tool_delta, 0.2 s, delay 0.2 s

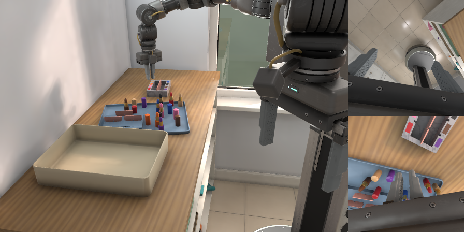R -127 527 1435, 0 100 0, 86 0 51, 13. L 161 259 370, 0 100 0, -43 0 90, 110. Base. Camera 1519, -1 46 89, 100 3 0

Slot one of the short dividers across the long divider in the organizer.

R447450499500499464501 L500500500 B500500500
